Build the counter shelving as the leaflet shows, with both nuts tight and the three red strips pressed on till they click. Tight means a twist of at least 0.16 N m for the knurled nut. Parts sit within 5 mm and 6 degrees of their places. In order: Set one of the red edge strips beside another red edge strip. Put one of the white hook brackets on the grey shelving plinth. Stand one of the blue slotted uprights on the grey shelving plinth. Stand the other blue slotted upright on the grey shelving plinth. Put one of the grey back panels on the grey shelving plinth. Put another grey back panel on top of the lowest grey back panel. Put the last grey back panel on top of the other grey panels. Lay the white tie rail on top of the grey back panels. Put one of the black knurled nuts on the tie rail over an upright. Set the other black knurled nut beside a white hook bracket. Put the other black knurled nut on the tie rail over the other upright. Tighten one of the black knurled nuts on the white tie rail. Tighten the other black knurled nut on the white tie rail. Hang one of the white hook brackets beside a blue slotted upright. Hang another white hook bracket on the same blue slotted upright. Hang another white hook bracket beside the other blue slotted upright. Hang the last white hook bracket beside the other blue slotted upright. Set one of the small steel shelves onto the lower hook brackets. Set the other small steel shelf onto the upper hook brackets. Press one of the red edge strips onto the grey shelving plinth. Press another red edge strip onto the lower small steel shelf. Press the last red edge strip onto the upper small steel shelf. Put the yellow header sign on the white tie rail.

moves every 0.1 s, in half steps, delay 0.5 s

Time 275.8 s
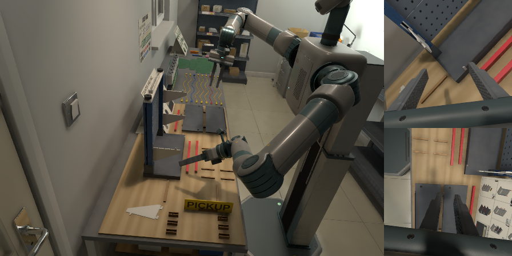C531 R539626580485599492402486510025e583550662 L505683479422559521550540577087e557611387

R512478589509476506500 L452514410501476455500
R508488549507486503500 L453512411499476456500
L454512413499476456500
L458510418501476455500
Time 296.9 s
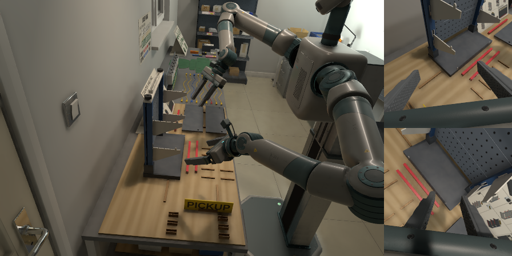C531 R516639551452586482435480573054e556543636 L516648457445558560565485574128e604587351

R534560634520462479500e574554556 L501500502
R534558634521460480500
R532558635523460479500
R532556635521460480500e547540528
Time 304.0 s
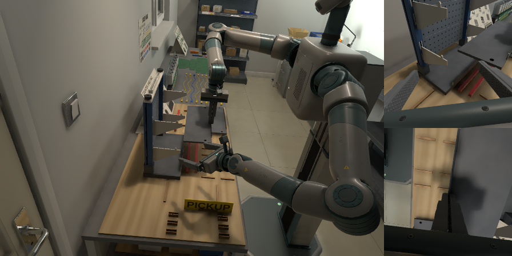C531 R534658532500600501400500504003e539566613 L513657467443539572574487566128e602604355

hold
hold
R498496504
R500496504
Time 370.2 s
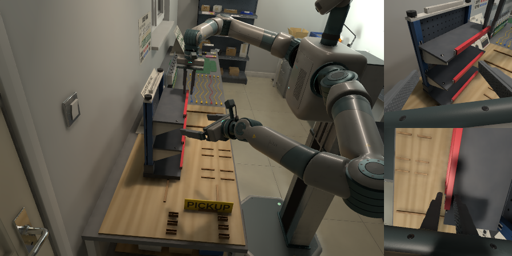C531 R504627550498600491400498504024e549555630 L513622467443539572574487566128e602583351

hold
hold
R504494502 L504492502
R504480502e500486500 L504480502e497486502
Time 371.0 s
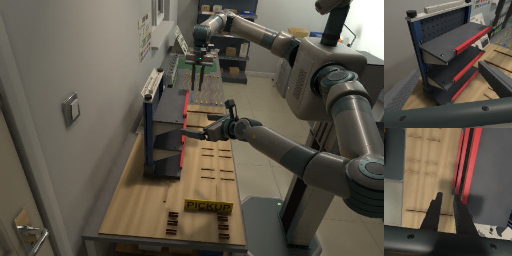C531 R514622550498600491400498504024e552552633 L513622467443539572574487566128e601583351

R503458501e497456499 L501456502e495456503
hold
R501492502
L502496503
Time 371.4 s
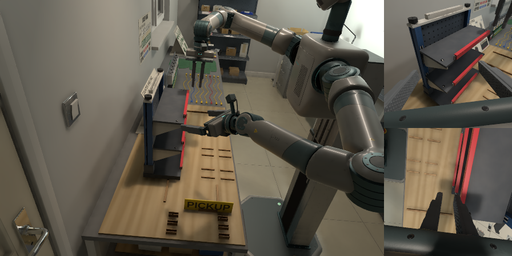C531 R514616550498600491400498504024e552547633 L513616467443539572574487566128e602579351

hold
hold
hold
R519494540500496504540 L513544506492494491460
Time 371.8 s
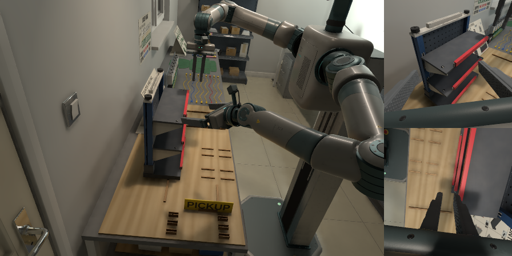C531 R514610550498600491400498504024e552539633 L513610467443539572574487566128e602571351

R535492577502490508540 L522590510483488480460
R547490609503488510540 L532628514476482472460
R555490621503488510540 L536636513473478472460
R555490621503488510540e596506596 L538638505473474472464
R554490620503490510524e603506592 L543638493472472473482
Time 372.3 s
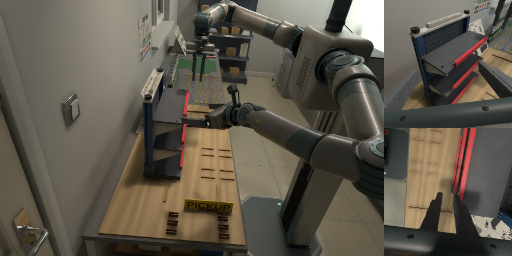C531 R514610550498600491400499504024e552539633 L513609467443539572574487566128e602571351

R554490617505490509500 L546636479473468474500
R555490618505490509500 L551630469473466479500
R555490618505490509500 L557624456476464484500
R554490620504490507500 L561614442477462488500
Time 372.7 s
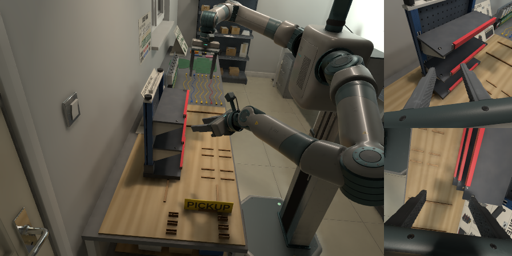C531 R520609564494599492400494499105e562540646 L516626469444553563567485573048e597578353

R555490618504490507500 L566604427480462494500
R555490618505488509500 L567594417483460499500
R554490617506488510500 L570582406489460504500
R551490612506488510500 L573570400494460509500
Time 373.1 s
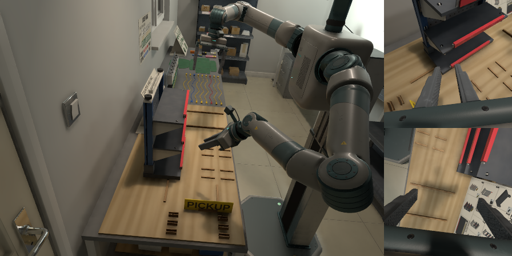C531 R528607583489599493401488492128e579542661 L523649466444569545552488585030e593590358

R537492580504492507500 L575560396497460514500
L572550398499462517500
L552534427
L528516457500486507500
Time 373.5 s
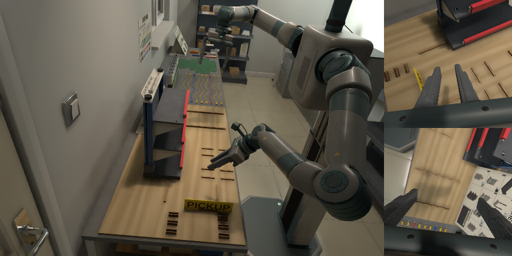C531 R537606603484599494402483486128e600547672 L533667456440576524532496594030e597599360

hold
hold
hold
hold
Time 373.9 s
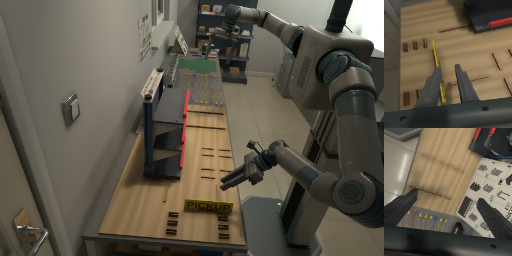C531 R543605617479598495404479480128e618551678 L545678440432573508511500599030e610601357

hold
hold
R502496496
hold
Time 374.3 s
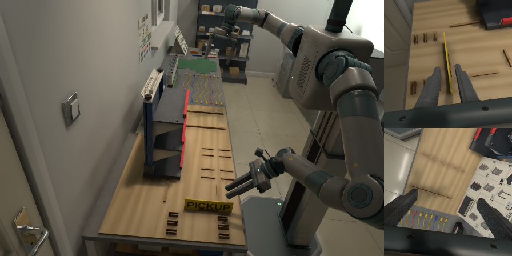C531 R543605618480598496404479480128e618551678 L548680435429571503505500600030e614600356

hold
hold
L492528498501500502496
L483558499501500502494
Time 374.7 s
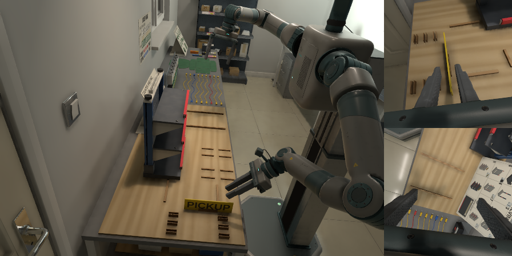C531 R543605618480598496404479480128e618551678 L548680435429571503505500600030e614600356

L476580498
L474584499
L477570500e486536520
L483554499e487528517
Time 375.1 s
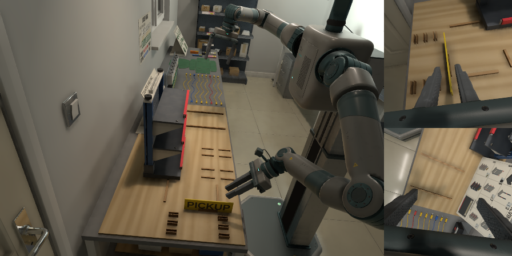C531 R543605617480598496404479480128e618551678 L548680435429571503505500600029e614600356

L490530499e490516511
Le494508506
L500504500
L502500499500500500476
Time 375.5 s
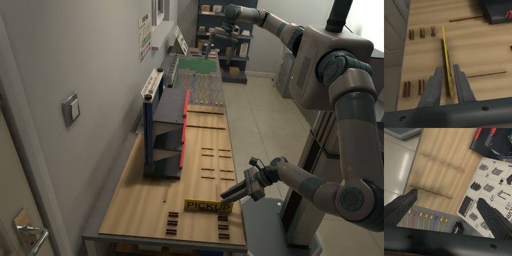C531 R543605617480598496404479480128e618551678 L544692435429570503505500600024e613606359

hold
hold
hold
L503496501
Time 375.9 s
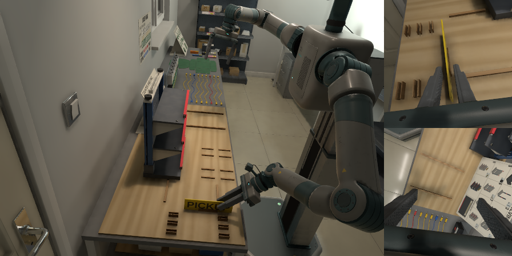C531 R543605617480598496404479480128e618551678 L542698435429570504505500600024e611610361

L503480501
L503460501
L500444500
L500440500
L502456499
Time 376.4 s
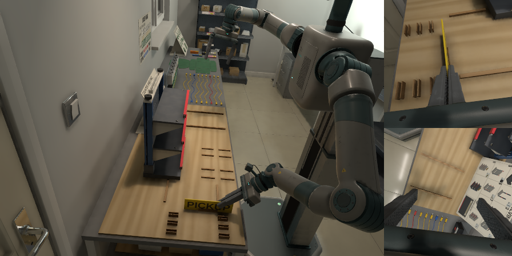C531 R543605617480598496404479480128e618552678 L542698435429570504505500600003e611610361

hold
hold
hold
hold
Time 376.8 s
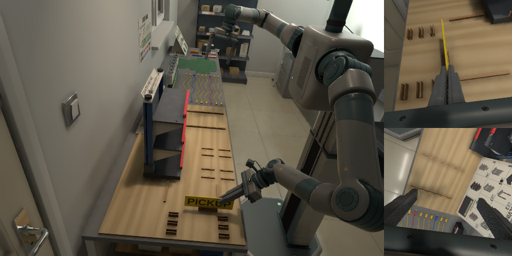C531 R543605617480598496404479480128e618551678 L542692435429570503504500600003e611607360

L474456504507508508500
L447414509514516515500
L426378512520522521500
L420368515522524524500
L420364515522526524500
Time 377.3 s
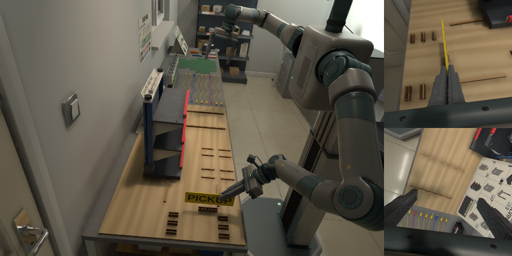C531 R543605617480598496404479480128e618552678 L542688435429570504505500600003e611605358

L420362515523526526500
L420362515522526524500
L420362515523526526500
L422362514520526525500
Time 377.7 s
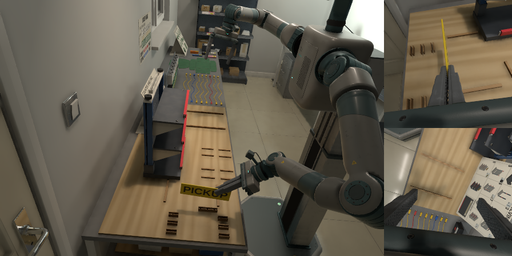C531 R543605617480598496404479480128e618551678 L536678436425566512511495599003e611597355

L423362516520526525500
L427360518519528524500
L433360524516530523500
L442370528512530521500
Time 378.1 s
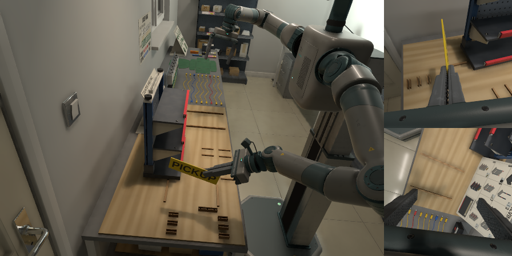C531 R543605617480598496404479480128e618552678 L522656438420553530526485595003e612584350

L453384531509530518500
L461396533508528516500
L469408530504526514500
L474418527503524512500
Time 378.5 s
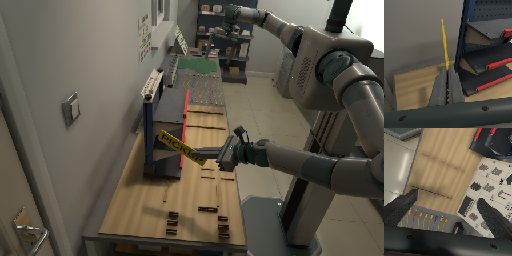C531 R543605617480598496404479480128e618552678 L509634441420538547542479588003e613575349

L478424525502522511500
L478422525502522511500
L472408531503528512500e457480510
L465388540502534515500
